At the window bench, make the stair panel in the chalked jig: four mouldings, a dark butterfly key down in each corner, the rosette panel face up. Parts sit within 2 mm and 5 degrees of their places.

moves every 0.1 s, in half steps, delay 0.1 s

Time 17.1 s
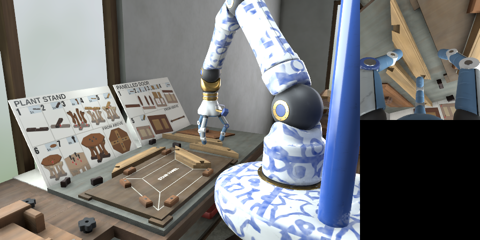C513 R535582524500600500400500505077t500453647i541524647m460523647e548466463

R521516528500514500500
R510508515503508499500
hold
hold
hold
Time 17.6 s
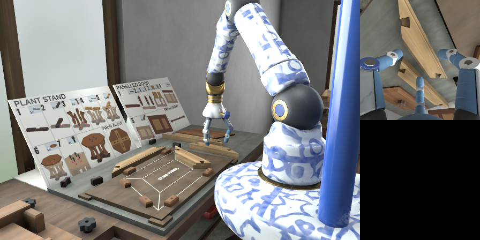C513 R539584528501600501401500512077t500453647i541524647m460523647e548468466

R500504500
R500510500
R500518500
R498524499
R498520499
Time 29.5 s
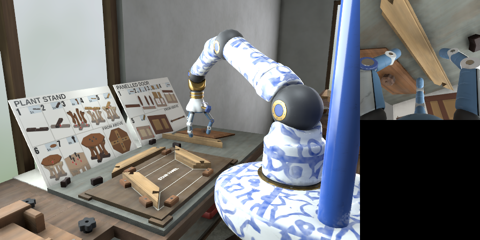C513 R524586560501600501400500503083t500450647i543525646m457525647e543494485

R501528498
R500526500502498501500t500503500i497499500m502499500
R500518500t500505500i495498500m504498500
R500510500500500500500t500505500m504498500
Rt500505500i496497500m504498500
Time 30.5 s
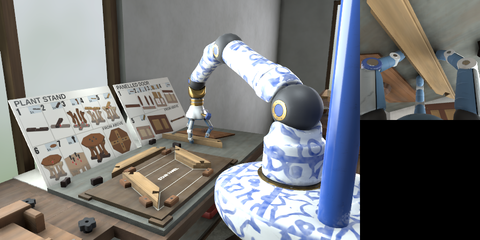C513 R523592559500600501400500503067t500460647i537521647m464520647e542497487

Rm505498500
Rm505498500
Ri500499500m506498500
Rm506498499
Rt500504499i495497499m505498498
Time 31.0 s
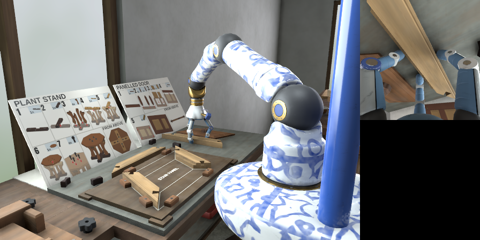C513 R523592559500600501400500503066t500457647i539522647m468517647e542497486

Rt500508499i489494498m509496497
Rt500511498i485492497m512494496
hold
R500494500
R501484498
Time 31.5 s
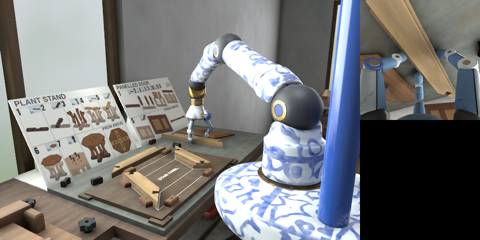C513 R523592559500600501400500503056t500464646i538521646m473511645e542497486

R499462495500504500500t500504499
R493442484500510500500
R485430466500520500500
R474432446500532500500
R463450423500546500500e470434436
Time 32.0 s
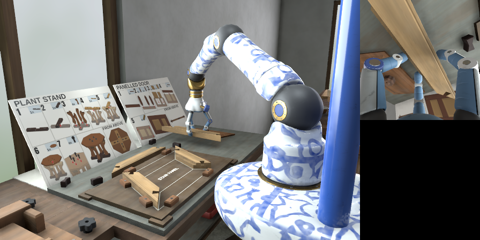C513 R521580554500600502401500514055t500465646i538521646m473511645e541484479

R456470408498554499500m509501498
R451486398498558499500
R448494394497562501500
R447498391497562501500
R447500391498560499500
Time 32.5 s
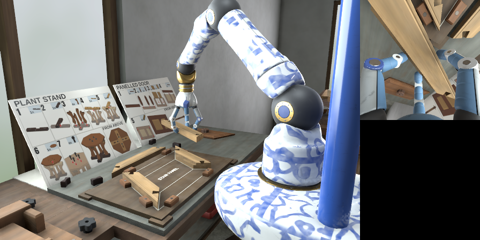C513 R508574528500600502422499562055t500465645i538521646m473511645e532470459

R447498391498560499500
R449498392499560502500
R451502393499562502500
R450508395498560499500
R454518404498556499500
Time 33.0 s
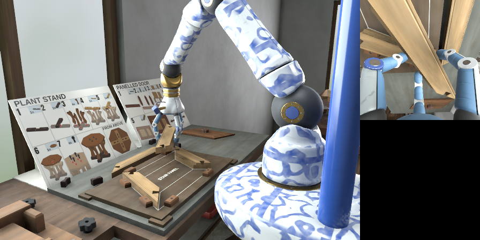C513 R494574499500600502468498595055t500465645i538521646m474511645e527463439

R461524420497550501500e471502453
R471526442499538502500
R483524462500524500500
R492516482500512500500
R497506494499504502500
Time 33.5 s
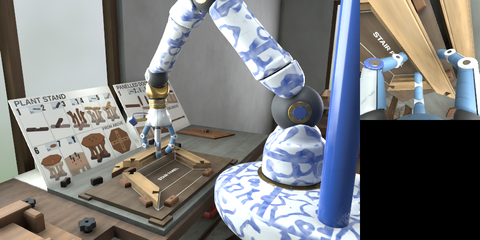C513 R486581482501600502503498600055t500465645i538521646m474511645e521464431

hold
hold
hold
R500500500m509502498
R499504502500498500500
R498508503
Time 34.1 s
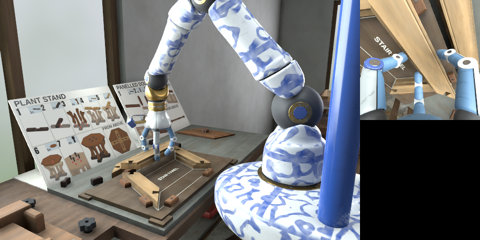C513 R485582482500600501504499600055t500465645i538521646m474511645e521465432

R498510503499498502500
R501510503
R502510501
R503508499
R504508498
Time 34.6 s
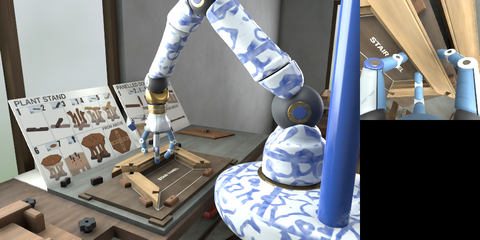C513 R485585482500600501503499600055t500465645i538521647m474511645e520466433

R504510498
R501512498
R500512500
R500512500i485493497
R500512500
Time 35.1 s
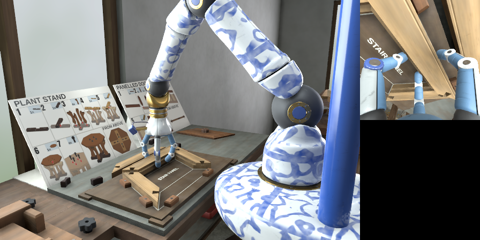C513 R486588482499600501503499600055t500465645i538521646m474511645e519467434

R500506500
Ri486493497
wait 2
R499500502t500501500i493496499m505501499
Rt500501500i499500500m501500500
Rt500499500i501501500m499501500
Rt500498500i501501500m499502500
Rt500497500i502501500m498502500
Rt500497500i502501500m498502500
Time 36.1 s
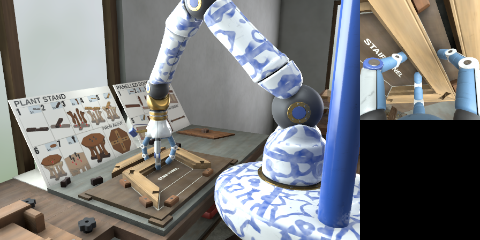C513 R486589482499600501503499600060t500463646i540523647m471511645e518468435

Rt500490500i507504500m488510501
Rt500489501i505503500m485514501
Ri502502500m488511501
Rt500498500i498500500m496505500
R501498498i497499500
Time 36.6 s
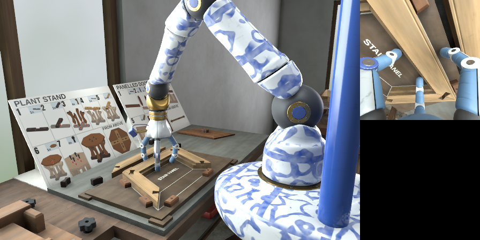C513 R486589482499600501503499600083t500452646i545526647m457524646e518468435

R501496498t500501500i497498500m501500500
R500496500
hold
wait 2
R500494500
R500486500
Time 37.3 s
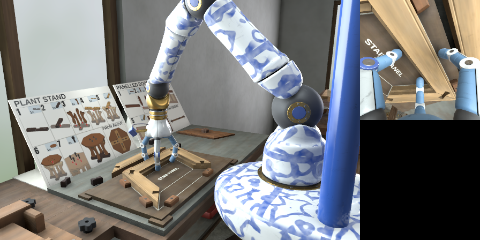C513 R486589482499600501503499600080t500452646i542524647m458524646e519467434

R498470503
R493458508
R479462520t500504500i495497500m505497500
R465476533t500501500i498499500m501499500
R450496547t500504500i495497500m505497500
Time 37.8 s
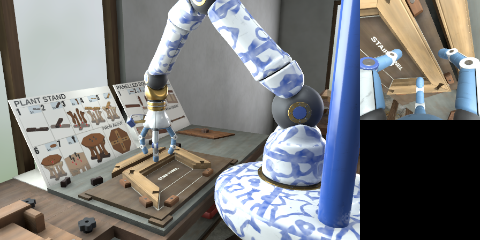C513 R483580485499600501503499600075t500454646i540523647m460523646e519466434

R441510554500502500500t500499500i501501500m499501500
R445518551
R455520541
R473514526502500501500
R486508513
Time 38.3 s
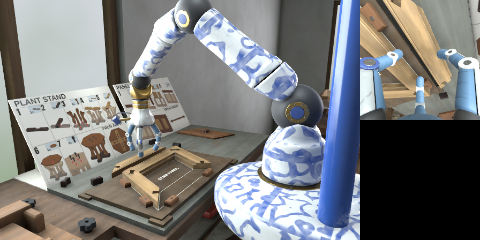C513 R469584498500600500504500600076t500454646i540523647m460523646e510478442

hold
hold
hold
R499506502t500497500i503501500m498501500
R498512503t500496500i503502500m497502500
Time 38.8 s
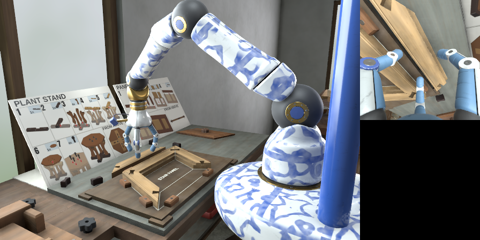C513 R468584499500600501504499600076t500454646i540523647m460523646e510479442

R499516502
R500518500
R500516500
R500512500i501500500
R497506501
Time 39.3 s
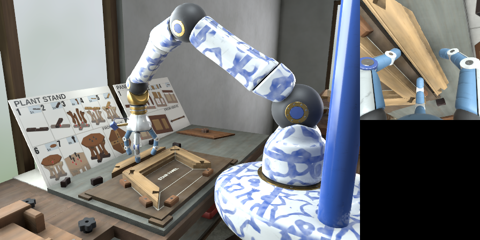C513 R468589499500600501504499600083t500450646i543525647m457525646e509481443

R494502503
R490500506
R489500507
R493498505
R495496504
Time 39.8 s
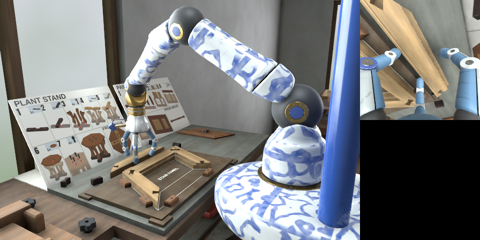C513 R466589500500600501504499600084t500450646i543525647m457525646e508483444

R499492502
R503488499
R504482498
R502480497
R501484498
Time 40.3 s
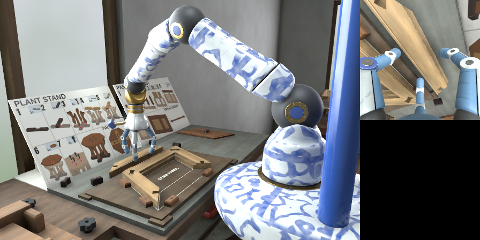C513 R466586500500600501504499600084t500450646i543525647m457525646e509481444

R500490500
hold
R500498500
hold
hold
R500496500
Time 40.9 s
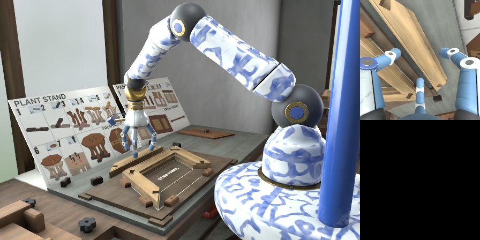C513 R466584500500600501504499600084t500450646i543525647m457525646e509480443

R500494500
R500488500
R500486500
hold
R501502498
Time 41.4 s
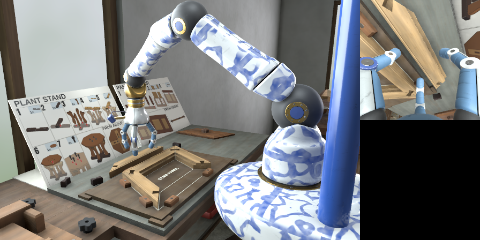C513 R466582500500600501504499600084t500450646i543525647m457525646e510479443

R501510498
R500512500
R500508500
R500504500
hold
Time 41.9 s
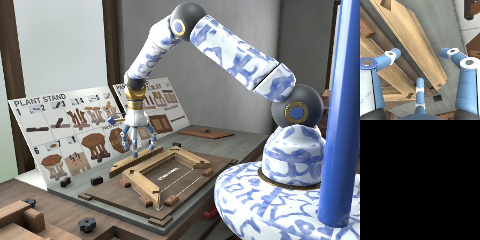C513 R466584500500600501504499600084t500450646i543525647m457525646e509480443

hold
hold
R500504500t500502500i498499500m502498500
R500510500t500506500i493496500m507496500
R500518500t500502500i498499500m502499500
R500524500m499500500
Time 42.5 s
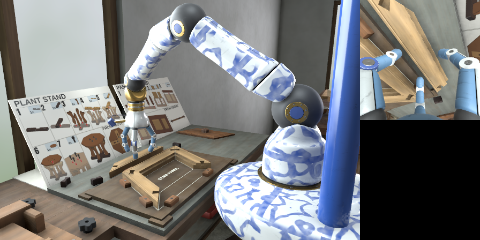C513 R466587500500600501504499600075t500454646i539523647m461523646e509481444

R500528500i502501500
R502526501t500503500i497498500m503498500
R502518501t500505500i496498500
R500510500t500505500i496498500m504498500
R500506500t500505500i496498500m504498500
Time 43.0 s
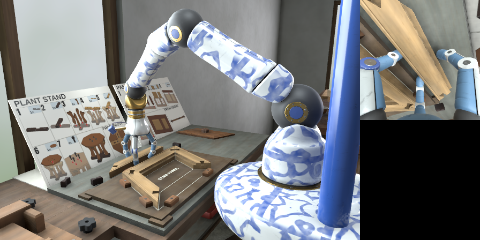C513 R466592500500600501504499600071t500457646i537522647m462522646e507484445

Rt500505500i496497500m504498500
Rt500505500i499500500m504498500
Rt500502499i496498499
Rt500505499i490494498m507497499
Rt500508498i485491496m512494497
Ri485491496m512495497
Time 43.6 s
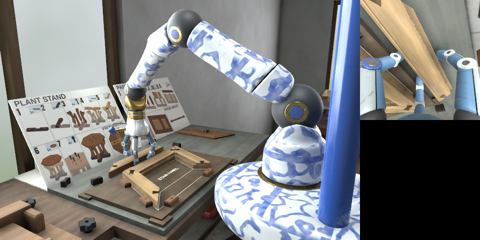C513 R466593500500600501504499600064t500461646i536521647m466518646e507484445

Rt500510498i483490496m512497497
R500498500i485490496m510500498
Rm510501498
Ri485489496m510502498
Rt500506498
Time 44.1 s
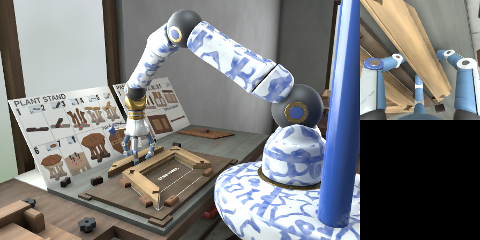C513 R466593500500600501504499600058t500465646i536522647m469515645e507484445

R500496500
R500488500m510503498
R504470498
R508448491
R518434476t500506499i483491496m509496498
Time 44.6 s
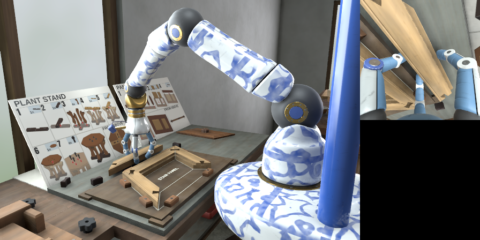C513 R466588500500600501504499600059t500465645i538521647m470516645e509480443

R535432455498498499500
R554446434e545434445
R567468416
R576486405i484490496m508501498
R580496401501498498500
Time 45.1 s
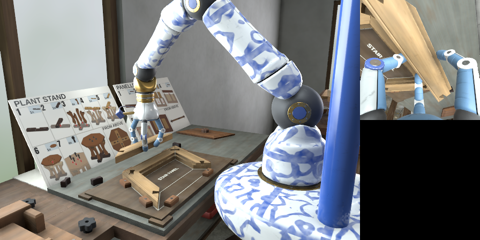C513 R479575483499600501503499600056t500466646i537522647m471512645e523463429

R581500399
R582502397i484489496m509503498
R579508403498500499500
R573516410
R559522426498498499500
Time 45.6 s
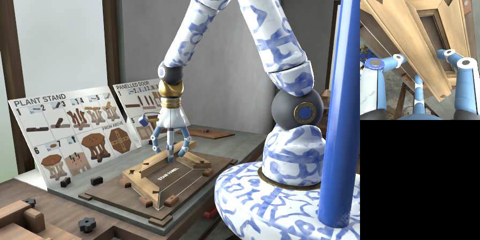C513 R500576457498600502502498600056t500466646i538521647m472513645e542451419

R542526448
R526522471
R512514486
R503506495i484489496m508504499
hold
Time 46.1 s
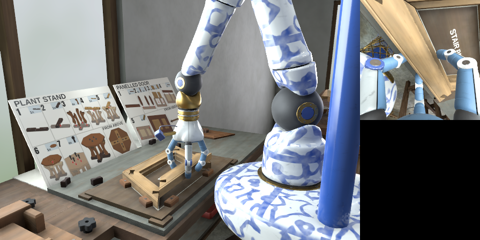C513 R508582446499600501501499600056t500466646i538521647m472513645e544451418

hold
hold
R501504498500502500500
R501508498
R501510498
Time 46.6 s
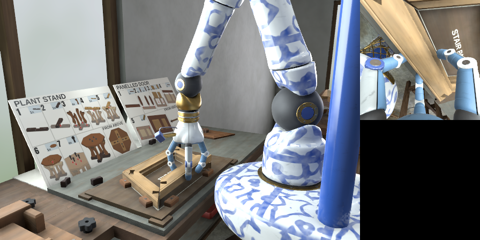C513 R508583446499600501502499600056t500466646i538521647m472514645e543451418

R500512500
R499510502
R499508502
R499510502
R497512501
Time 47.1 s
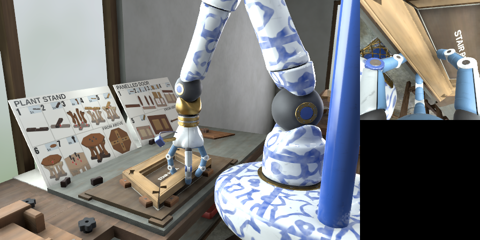C513 R508586446499600501502499600056t500466646i538521647m472514645e539452419

R497512501
R499512502i482491496m507498498
R500510500
R501508498
R503504499
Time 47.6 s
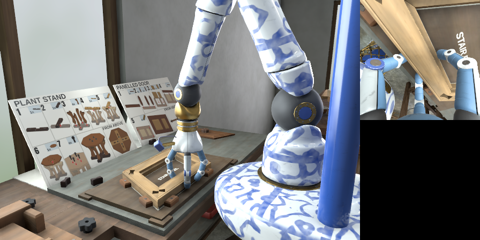C513 R508589447499600501502499600056t500467645i538522647m472513645e536454420

hold
Ri483489496m507501499
hold
R501500498t500503499i487492497m505501499
Rt500501500i495497500m502500500
Rt500499500i500501500m499500500
R502500501i501501500m499501500
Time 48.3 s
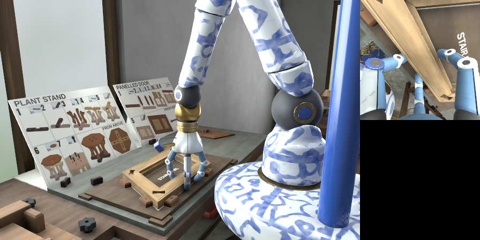C513 R508589446499600501502499600058t500466646i540523647m472512645e536454420

Rt500498500i501501500m498502500
Rt500497500i501501500m497502500
Rt500492500i504503500m493505500
Rt500489501i507505500m489508501
Ri508505499m491508501
Rt500495501m494506501
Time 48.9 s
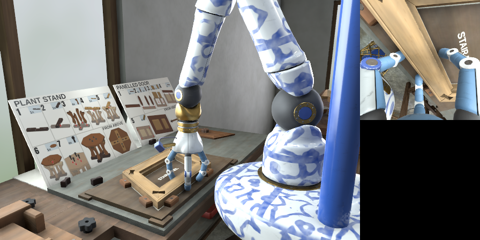C513 R508589447499600501502499600075t500456646i545526647m463519646e536454420

Rt500498500i501501499
R500498500i497498500m497503500
Rt500499500i495497501
R500498500i495497500
R500498500i495497500
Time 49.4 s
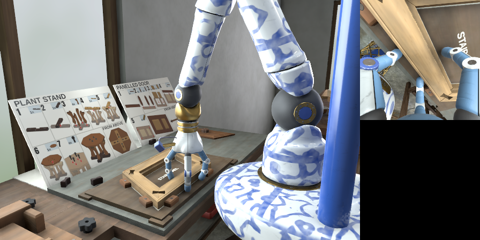C513 R508589447499600501502499600082t500453647i545526647m458524646e536454420

Ri497498500m500500501
hold
Rt500503500i498499500m503498500
R500502500t500505500i496498500m504498500
Rt500505500i496497500m504498500
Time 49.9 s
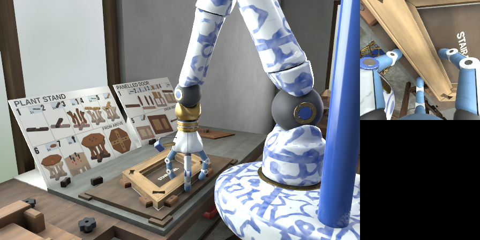C513 R508589447499600501502499600076t500455647i540523647m460523647e536454420

R500502500t500505500i499500500m504498500
Rt500505500i501500500m504498500
Rt500505500m504497500
Rt500505500m504497500
Rt500505500m504497500
